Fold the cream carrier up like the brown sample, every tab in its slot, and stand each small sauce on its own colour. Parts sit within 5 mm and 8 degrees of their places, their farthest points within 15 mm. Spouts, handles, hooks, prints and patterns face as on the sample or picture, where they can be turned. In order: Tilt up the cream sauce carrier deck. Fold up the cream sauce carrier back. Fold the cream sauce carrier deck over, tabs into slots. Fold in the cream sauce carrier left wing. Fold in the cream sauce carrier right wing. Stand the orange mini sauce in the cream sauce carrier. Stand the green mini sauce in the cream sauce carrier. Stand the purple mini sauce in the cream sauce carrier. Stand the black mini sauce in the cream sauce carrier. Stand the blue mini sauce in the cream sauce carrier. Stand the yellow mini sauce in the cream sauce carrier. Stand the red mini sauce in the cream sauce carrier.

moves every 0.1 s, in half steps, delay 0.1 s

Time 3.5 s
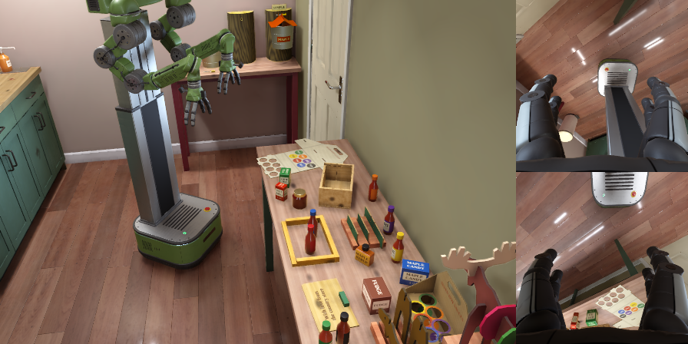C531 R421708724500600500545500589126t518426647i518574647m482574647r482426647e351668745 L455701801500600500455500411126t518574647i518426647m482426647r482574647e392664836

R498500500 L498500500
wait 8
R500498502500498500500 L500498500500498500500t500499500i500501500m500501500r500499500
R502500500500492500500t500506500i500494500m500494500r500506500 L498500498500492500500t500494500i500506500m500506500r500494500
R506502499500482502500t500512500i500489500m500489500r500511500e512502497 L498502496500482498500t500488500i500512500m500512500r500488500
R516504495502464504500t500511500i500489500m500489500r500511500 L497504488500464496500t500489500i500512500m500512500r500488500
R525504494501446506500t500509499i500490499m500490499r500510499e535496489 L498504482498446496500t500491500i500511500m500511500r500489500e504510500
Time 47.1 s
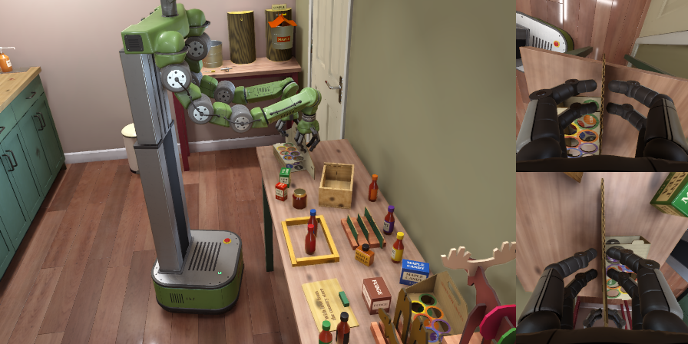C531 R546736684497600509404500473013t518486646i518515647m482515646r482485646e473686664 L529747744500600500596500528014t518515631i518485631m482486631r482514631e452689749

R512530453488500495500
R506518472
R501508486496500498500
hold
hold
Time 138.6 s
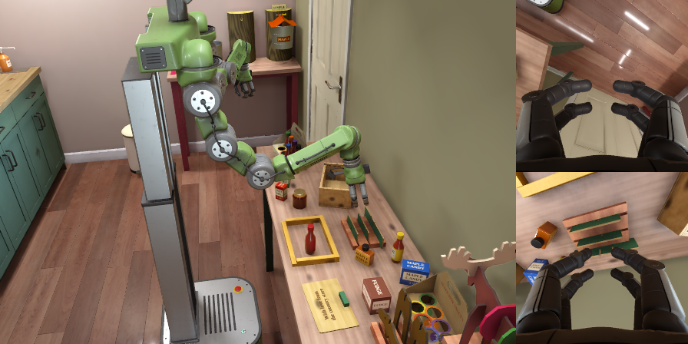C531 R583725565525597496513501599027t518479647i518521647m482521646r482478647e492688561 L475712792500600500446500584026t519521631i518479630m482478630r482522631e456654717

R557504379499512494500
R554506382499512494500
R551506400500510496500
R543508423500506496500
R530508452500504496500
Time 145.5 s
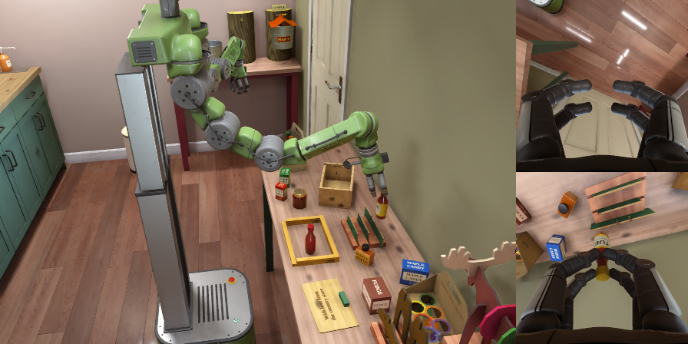C531 R590705556529596497513500599002t518490645i518508645m482517647r482484647e501672564 L467712808500600500447500585026t519521631i518479630m482478630r482522631e448654733

R437492621502492502500t500506497i500491496m500484494r500516494
R437492621502492502500i500493497r500516494
R437492621500492502500t500500501i500501500m500490497r500510497
R437494623502490502500t500497502i500505502m500495499r500505499
R439494623502490502500r500506498
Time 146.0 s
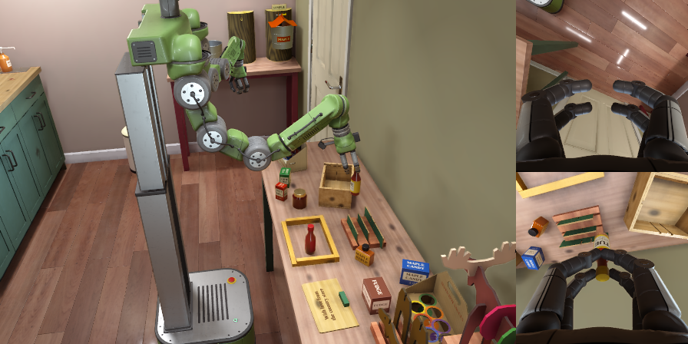C531 R574703589529596498506500600000t518492645i518506643m482517647r482484647e490680578 L467712808500600500447500585026t519521631i518479630m482478630r482522631e448654733

R439492621500492500500t500500499i500499500m500491497r500509497
R437492621500492500500t500505497i500492497m500485494r500515494
R437492621502492502500t500506497i500491496m500484494r500516494
R437492621502492502500r500516493
R439490619502490500500t500500501i500501500m500490497r500510497
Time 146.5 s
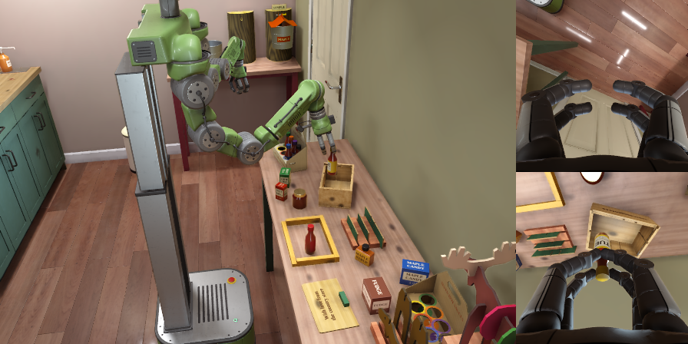C531 R558702623528596500498500600000t518493644i518505643m482517647r482484647e482681590 L467712808500600500447500585026t519521631i518479630m482478630r482522631e448654733

R439490619502490500500t500497501i500504501m500495498r500505498
R439490619502492500500t500497501
R439490619500492500500t500501500i500499500m500491497r500509497
R437490619500490500500t500505498i500493497m500485494r500515494
R437490619502490500500t500506497i500491496m500484493r500516493
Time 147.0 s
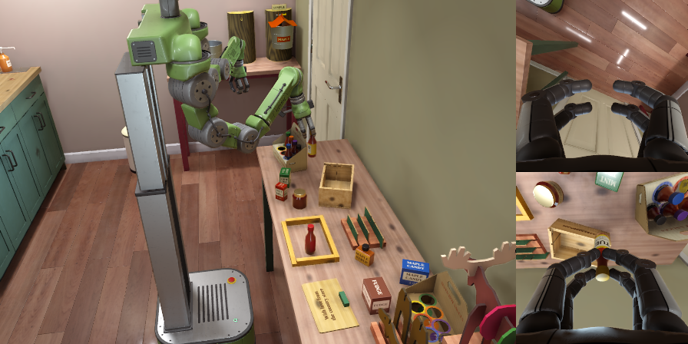C531 R542699656528596502490501600000t518491645i518507644m482517647r482484647e477678605 L467712808500600500447500585026t519521631i518479630m482478630r482522631e448654733

R440490617502492500500i500493497m500484494
R440490617502492500500t500499500i500500501m500491497r500510497
R437490619502492500500t500497502i500504502m500495499r500505499
R437494619502490500500r500505498
R442504615502490498500t500501500i500500499m500491497r500509497
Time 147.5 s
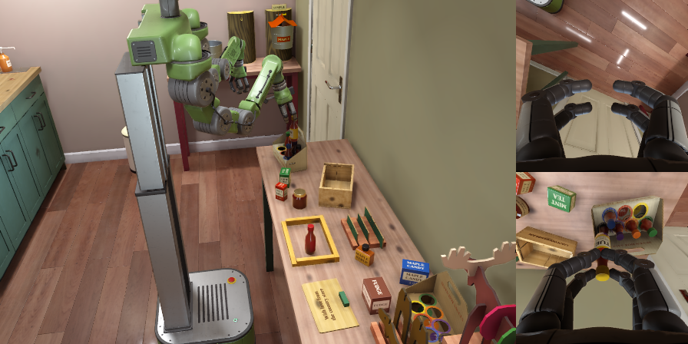C531 R526698690528596504483501598000t518491645i518507644m482517647r482484647e474670624 L467712808500600500447500585026t519521631i518479630m482478630r482522631e448654733

R447522606504490498500t500506497i500493496m500485494r500515494
R457554583504490500500t500506497i500491496m500484494r500516494
R469578554504490500500m500484494
R486582525504492498500t500499500i500500501m500491497r500510496
R495568506504494498500t500497501i500504502m500495498r500505498
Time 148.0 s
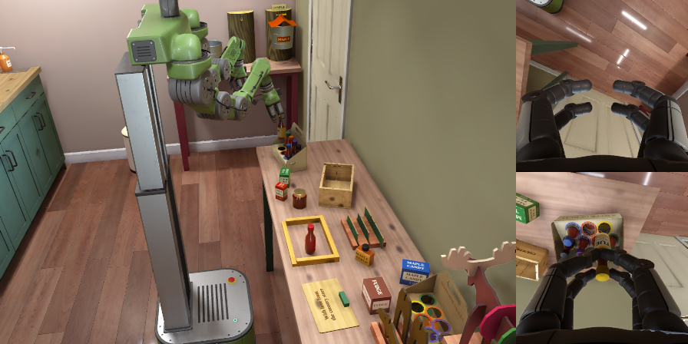C531 R514711713528596506474501597000t518493644i518505643m482517646r482484647e469662637 L467712808500600500447500585026t519521631i518479630m482478630r482522631e448654733

R500546496
R501526494t500501500i500500499m500491497r500509497
R500512496t500505498i500493497m500485495r500515494
R498506496t500506497i500492496m500484494r500516493
hold
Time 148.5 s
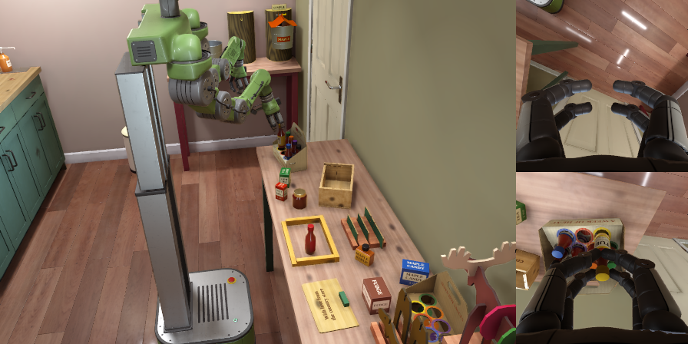C531 R514720714528596508472500596000t518493644i518505643m482516646r482484646e468665636 L467712808500600500447500585026t519521631i518479630m482478630r482522631e448654733

Rt500500501i500501500m500491497r500510497
Rt500497502i500504502m500495499r500505499
Rt500497501i500504502
Rt500500499i500499500m500491497r500509497
Rt500505497i500493497m500485494r500515494
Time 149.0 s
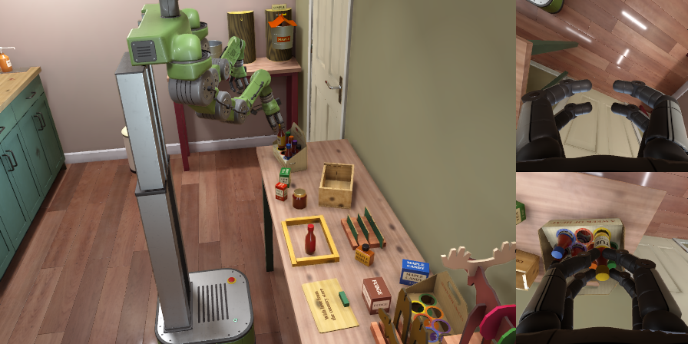C531 R514720714528596508472500596002t518490645i518508645m482517647r482484647e468665636 L467712808500600500447500585026t519521631i518479630m482478630r482522631e448654733

R498496496t500506497i500491496m500484493r500516493
hold
Rt500500501i500501500m500491497r500510497
Rt500497502i500504502m500495499r500505499
Rr500505498
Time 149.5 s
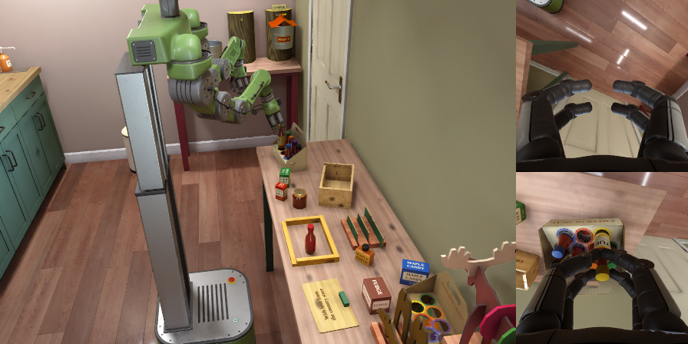C531 R514720714528596508472500596000t518492645i518507644m482517647r482484647e468665636 L467712808500600500447500585026t519521631i518479630m482478630r482522631e448654733

Rt500501500i500499500m500491497r500509497
Rt500505497i500493496m500485494r500515494
Rt500506497i500491496m500484494r500516494
Ri500493497m500484494
Rt500499500i500500501m500491496r500510496
Rt500497501i500504502m500495498r500505498
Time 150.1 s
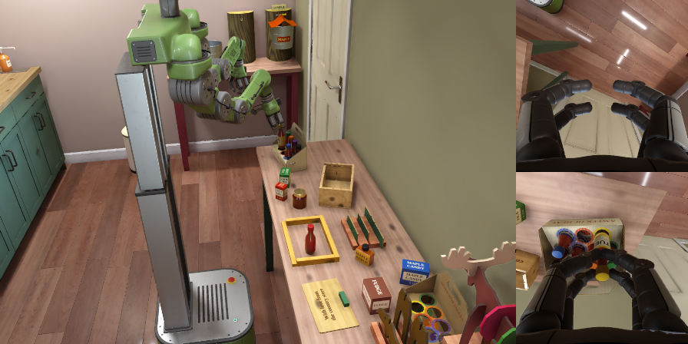C531 R514720714528596508472500596000t518493644i518506644m482516647r482484647e468665636 L467712808500600500447500585026t519521631i518479630m482478630r482522631e448654733

hold
Rt500501500i500500499m500491497r500509497
Rt500505498i500493496m500485494r500515494
R496498496t500506498i500491496m500484494r500516494
R496502496i500493497
R498512496t500501500i500499500m500490497r500511496
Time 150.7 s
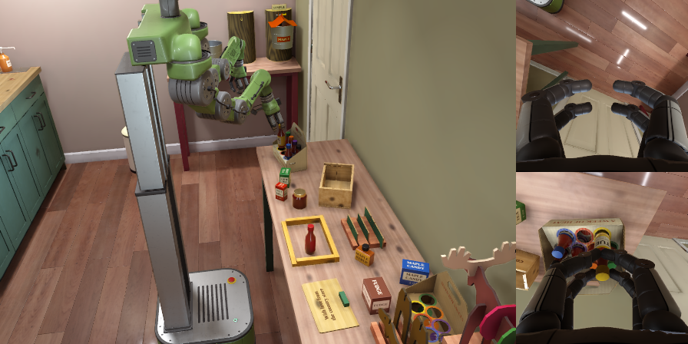C531 R514720713528596508472500596000t518493644i518505643m482517646r482484647e468665636 L467712808500600500447500585026t519521631i518479630m482478630r482522631e448654733

R498524496t500497501i500504502m500495499r500505498
R498538496i500504502
R498546498i500503501m500494498
R498544498t500503499i500496498m500488496r500511496
R498536498t500507497i500491495m500484493r500516493
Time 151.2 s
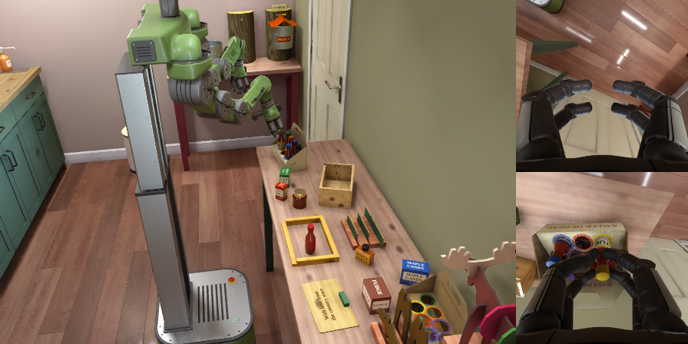C531 R514729713528596508472500596002t518490645i518509645m482517647r482484647e468665636 L467712808500600500447500585026t519521631i518479630m482478630r482522631e448654733

R498524496i500491496
R498508496t500504498i500494497r500516494
Rt500497501i500504502m500495498r500505498
R498498496m500495499
hold
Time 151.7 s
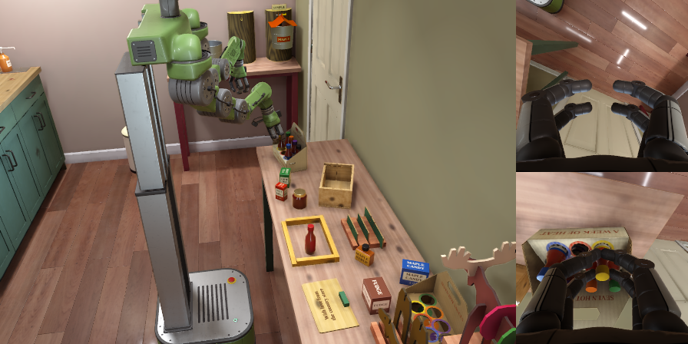C531 R514735713528596508472500596000t518492644i518506643m482517646r482484646e468665636 L467712808500600500447500585026t519521631i518479630m482478630r482522631e448654733

Rt500503499i500496498m500489496r500512496
Rt500506498i500491496m500484494r500516494
hold
Ri500495498m500485495r500514495
Rt500497501i500504502m500495498r500505499
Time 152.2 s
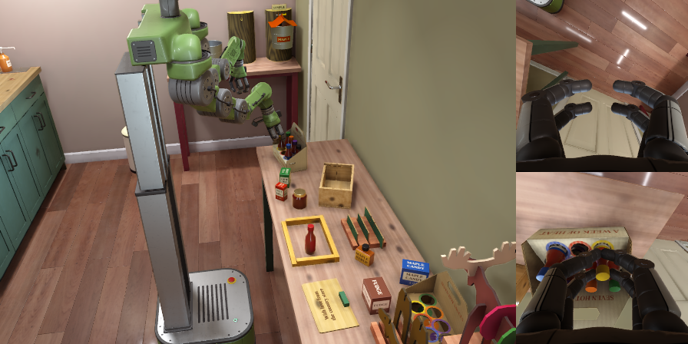C531 R515735714528596508472500596000t518493644i518505643m482517647r482485646e468665637 L467712808500600500447500585026t519521631i518479630m482478630r482522631e448654733

hold
hold
Rt500501499i500498499m500490497r500510496
Rt500506497i500492496m500485494r500516494
Ri500491496m500484494
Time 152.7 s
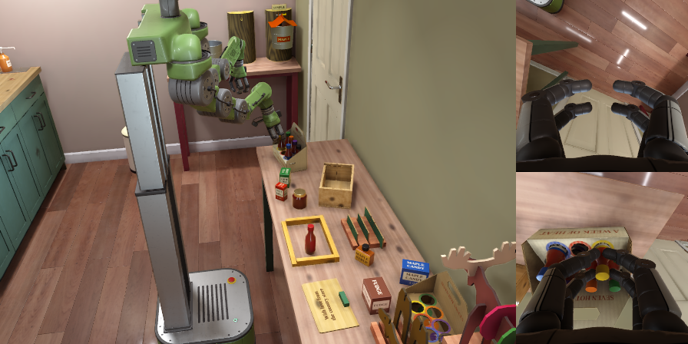C531 R515735714528596508472500596002t518491645i518508645m482517647r482484647e468665636 L467712808500600500447500585026t519521631i518479630m482478630r482522631e448654733

Rr500516494
Rt500498501i500502501m500493498r500507498
Rt500497502i500504502m500495499r500505499
Rt500497501i500505501r500504498
Rt500494501i500507502m500498499r500501499
R496500496t500490501i500511501m500502499r500497499
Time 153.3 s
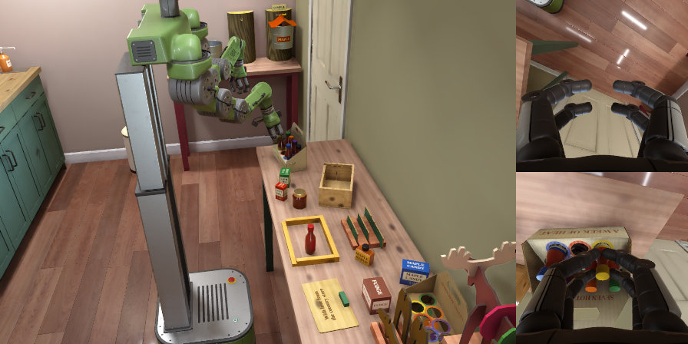C531 R515735714528596508472500596002t518490645i518508645m482517647r482484647e468665637 L467712808500600500447500585026t519521631i518479630m482478630r482522631e448654733

R498498496t500490502i500511502m500504500r500495500
R498494496t500493501m500505500r500495500
R498490496m500503500r500497500
R496482496i500502500
R496466496
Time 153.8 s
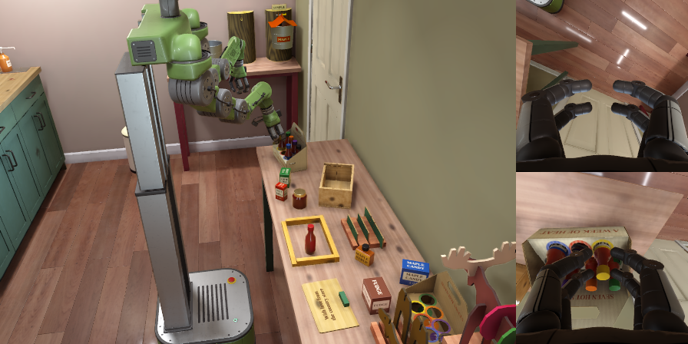C531 R515734714528596508472500596026t518479647i518520647m482521647r482478647e468665636 L467712808500600500447500585026t519521631i518479630m482478630r482522631e448654733

R501458488500498500500
R505464466
R512476437498496502500
R521486403498492502500
R527492378498490502500
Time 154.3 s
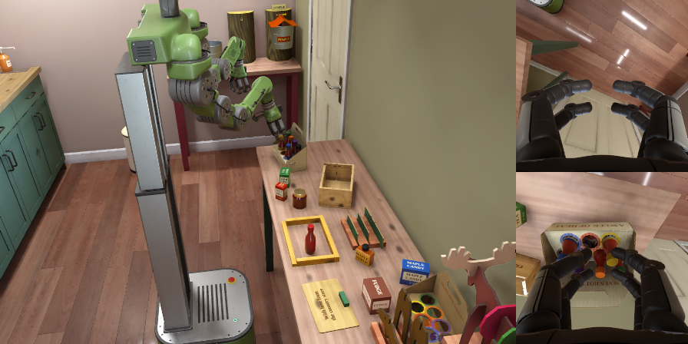C531 R516726705527596509469500595027t518478647i518522647m482522646r482478646e468676625 L467712808500600500447500585026t519521631i518479630m482478630r482522631e448654733

R528496366496490504500
R530498364496490504500
R530498364496490504500
R530498366496490502500
R530498364496490502500
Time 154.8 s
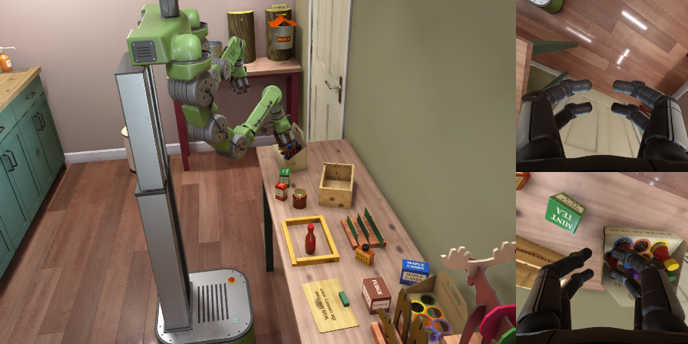C531 R523725673524597510461500592027t518478647i518522647m482522646r482478646e466688606 L467712808500600500447500585026t519521631i518479630m482478630r482522631e448654733

R530500364496488504500
R530500364496488504500
R532500364496490502500
R532498364496490502500
R530498362496490504500
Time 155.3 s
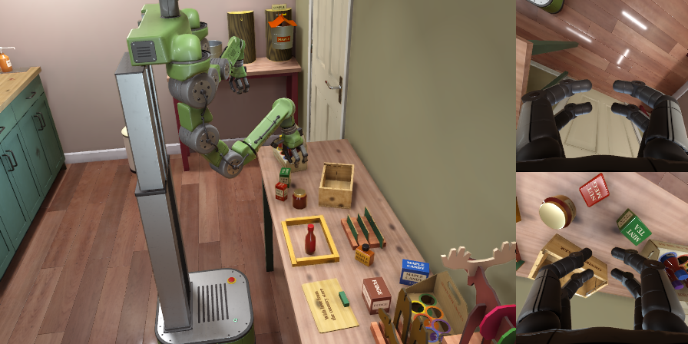C531 R532724637521597511451501587027t518478647i518522647m482522646r482478646e462693587 L467712808500600500447500585026t519521631i518479630m482478630r482522631e448654733

R530500364496490504500
R530500364496488502500
R530498364496488502500
R528498362496490502500
R524500362496490502500
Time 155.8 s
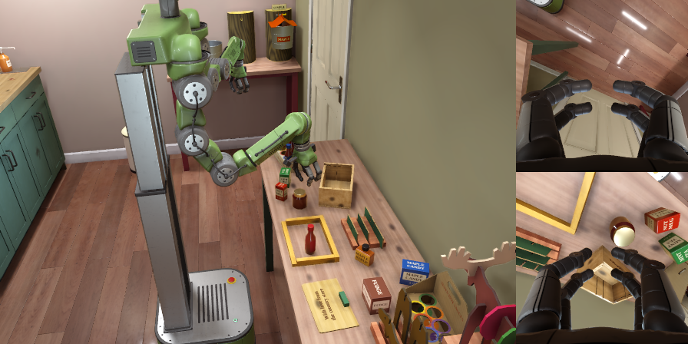C531 R540724597517598511442501581027t518478647i518522647m482522646r482478646e461693575 L467712808500600500447500585026t519521631i518479630m482478630r482522631e448654733

R514498361496488504500
R502498360498488504500
R486498360498488502500
R468500365496488502500
R453502375496490504500
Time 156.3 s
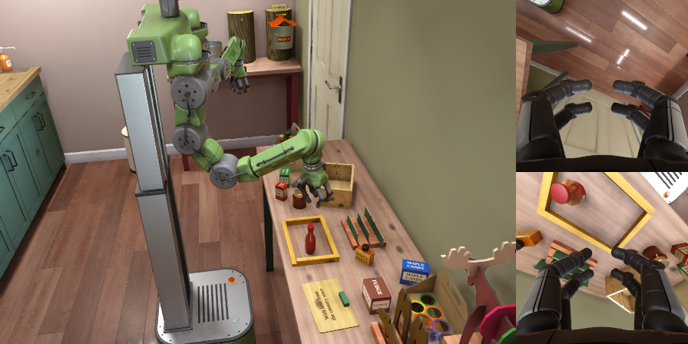C531 R541723561514598512433500574027t518478647i518522647m482522646r482478646e462690567 L467712808500600500447500585026t519521631i518479630m482478630r482522631e448654733

R445504391498490504500
R453510418498492502500
R470518451498496502500
R488524479
R502522496
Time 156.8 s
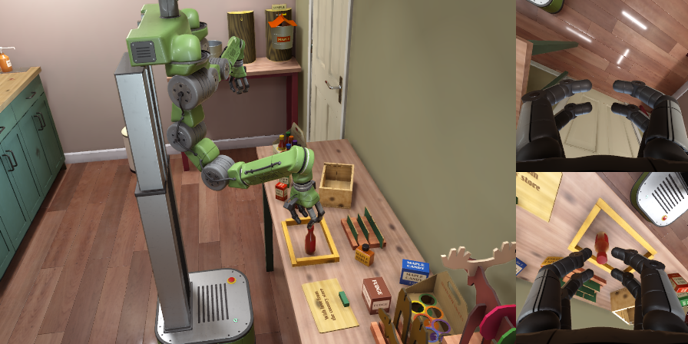C531 R530725540511599512428500570027t518478647i518522647m482522646r482478646e458689564 L467712808500600500447500585026t519521631i518479630m482478630r482522631e448654733

R506514503
R504508502
R500504500
hold
hold
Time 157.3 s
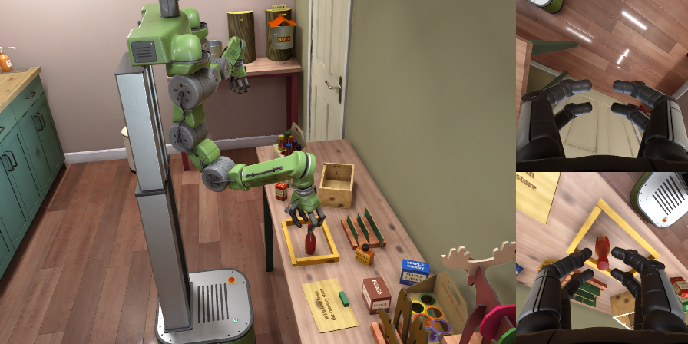C531 R531729541511599511428500570027t518478647i518522647m482522646r482478646e458691565 L467712808500600500447500585026t519521631i518479630m482478630r482522631e448654733

hold
hold
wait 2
R498502500
hold
hold
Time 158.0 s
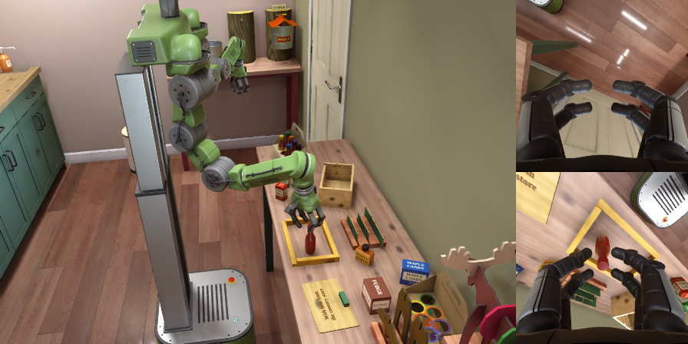C531 R531729541511599511428500570027t518478647i518522647m482522646r482478646e458691565 L467712808500600500447500585026t519521631i518479630m482478630r482522631e448654733

hold
R498524498t500505500i500495500m500495500r500505500
R496546498
R496536498t500505500i500495500
Rt500505500i500495500m500495500r500505500
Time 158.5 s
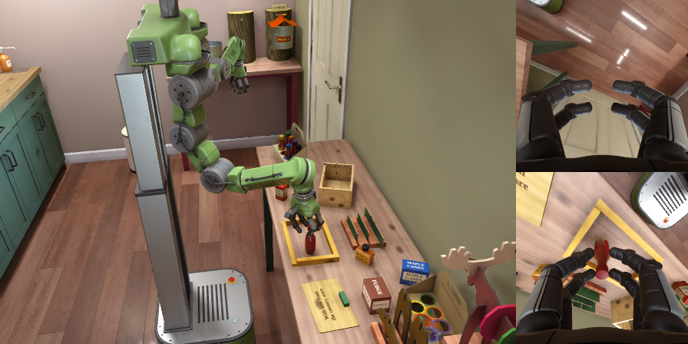C531 R531735541510599511428500570019t518483647i518518647m482518646r482482647e457692565 L467712808500600500447500585026t519521631i518479630m482478630r482522631e448654733

Rt500505500i500495500m500501500r500499500
Rt500505500i500495500m500501500r500499500
Rt500501499i500498499m500497499r500503499
Rt500503498i500495497m500491497r500509497
Rt500506496i500490495m500486495r500514495
Rt500508496i500488495m500484494r500516494
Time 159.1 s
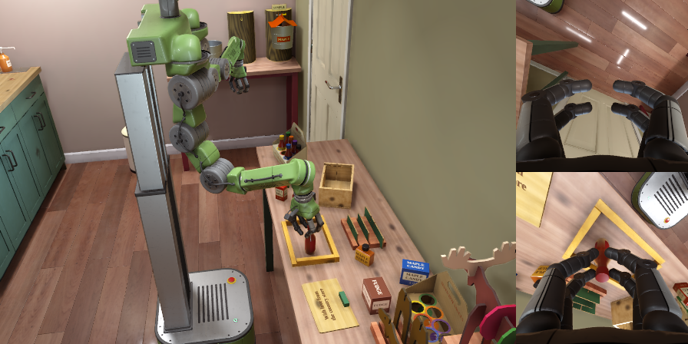C531 R531736541511599511428500570004t518490645i518510645m482517646r482483646e457693565 L467712808500600500447500585026t519521631i518479630m482478630r482522631e448654733

Rr500516494
Rt500501500i500499500m500490497r500510497
R498496500t500497502i500505502m500495499r500505499
R498486498
R500472502t500499501i500502501m500493498r500507498
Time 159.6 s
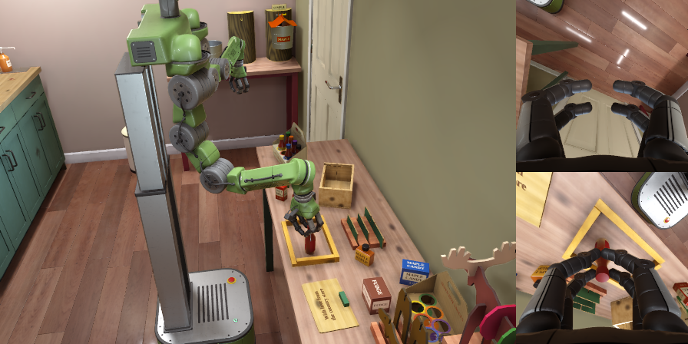C531 R531735541511599511428500570000t518491645i518507644m482517647r482483647e457693565 L467712808500600500447500585026t519521631i518479630m482478630r482522631e448654733

R501450512t500504498i500495498m500487495r500513495
R503438532500502500500t500507497i500491496m500484494r500516494
R508440567500506500500
R513450600500508500500t500503499i500496498m500486495r500514495
R518462618502510500500t500497501i500504501m500495498r500505498
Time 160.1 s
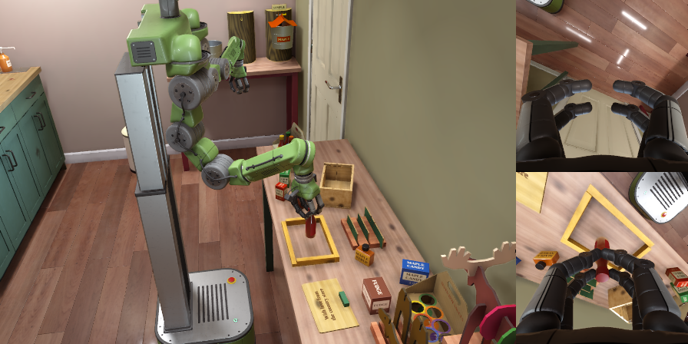C531 R533722552511599510430501572000t518493644i518506643m482516646r482484647e458690566 L467712808500600500447500585026t519521631i518479630m482478630r482522631e448654733

R517470624502512500500
R519472624502512500500t500497501i500503501
R519472624502512500500t500501500i500498500m500490497r500510497
R517474624502512500500t500506497i500492496m500485494r500515494
R515472626502510500500i500491496m500484494r500516494
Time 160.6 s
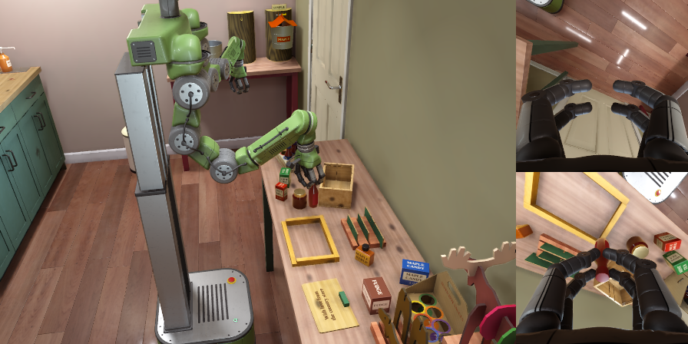C531 R538713586512599508439501579001t518491645i518508644m482517646r482484647e462688573 L467712808500600500447500585026t519521631i518479630m482478630r482522631e448654733

R513472626502510500500
R507472627502512500500t500499501i500501501m500492497r500508497
R499472626502512500500t500497501i500504502m500495498r500505498
R491470626504512498500
R485470625502512498500t500501500i500499500m500490497r500510497
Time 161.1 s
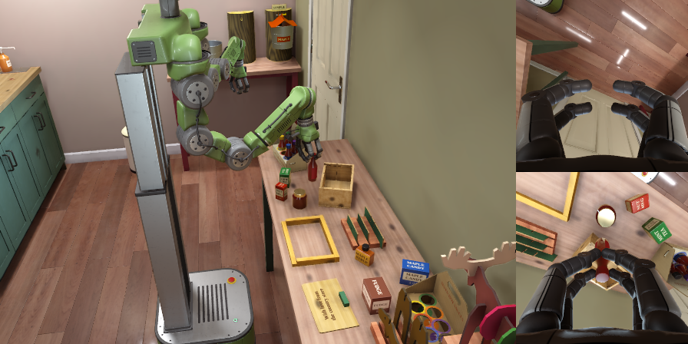C531 R540706624513599507449501586001t518491645i518508644m482517646r482483646e473682588 L467712808500600500447500585026t519521631i518479630m482478630r482522631e448654733

R477472624502512500500t500505498i500492497m500485495r500515495
R469470622502512500500t500506498i500491496m500484494r500516494
R463472621502510500500
R459470621502510498500t500499500i500501500m500492497r500508497
R455472619502512498500t500497501i500504501m500495498r500505498
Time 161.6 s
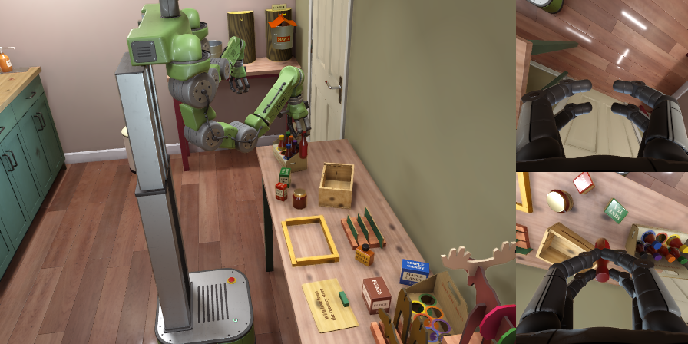C531 R534699655514599505457501590000t518493644i518505643m482516646r482484646e476676602 L467712808500600500447500585026t519521631i518479630m482478630r482522631e448654733

R455472619504512500500
R455472619504512500500t500501500i500499500m500490497r500510497
R457476619502510498500t500506498i500492497m500485495r500515495
R458490611502510498500t500506497i500491496m500484494r500516494
R464518595502510500500
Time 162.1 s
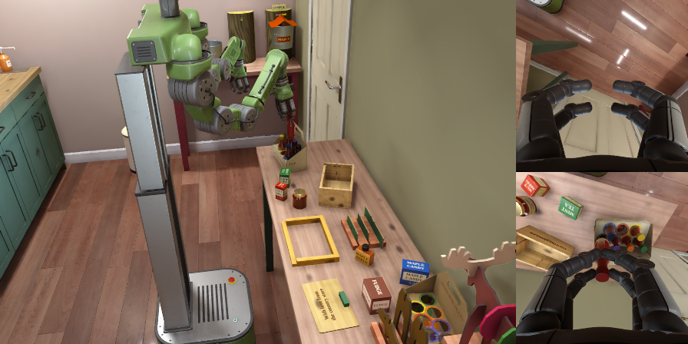C531 R522693688515599504467501594000t518493644i518506644m482516646r482484647e477667624 L467712808500600500447500585026t519521631i518479630m482478630r482522631e448654733

R471550574t500499500i500501500m500492497r500508497
R482580543504504498500t500497501i500504502m500495498r500505498
R492594517
R498586504t500501500i500499500m500490497r500510497
R500564498t500505498i500492496m500485494r500515494
